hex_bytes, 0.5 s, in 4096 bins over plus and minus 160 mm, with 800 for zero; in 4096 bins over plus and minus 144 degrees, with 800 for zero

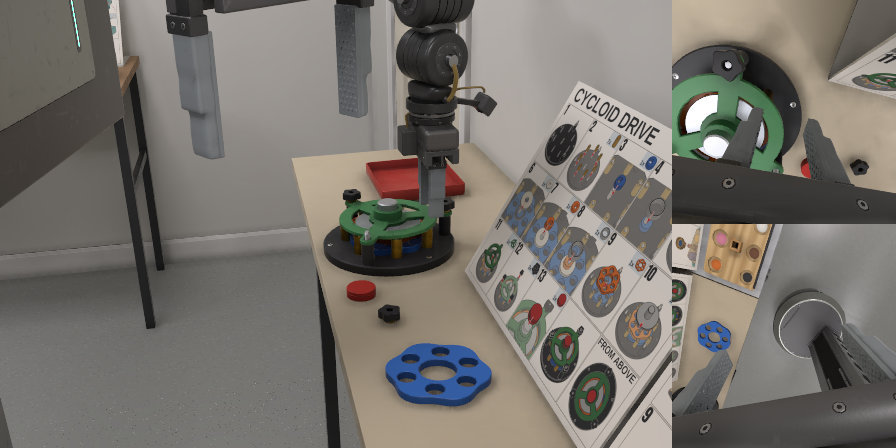R -39 133 505, 0 100 0, -74 0 -68, 110. L 116 418 1068, 0 100 0, 15 0 -99, 42. Base. Camera 511, -2 38 92, 100 5 0

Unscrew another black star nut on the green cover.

8008008008008008000009A95538467FF8048129F4800800800
